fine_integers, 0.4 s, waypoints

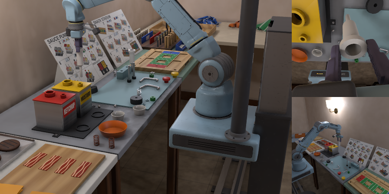R 659 -1 245, 0 -1 -100, 26 -96 1, 37. Base. Camera -178 1432 688, 32 -87 -38, -94 -34 -1
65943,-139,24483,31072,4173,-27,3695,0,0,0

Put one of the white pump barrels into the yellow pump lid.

65262,12319,28657,31092,4044,-45,2810,4,-14,0
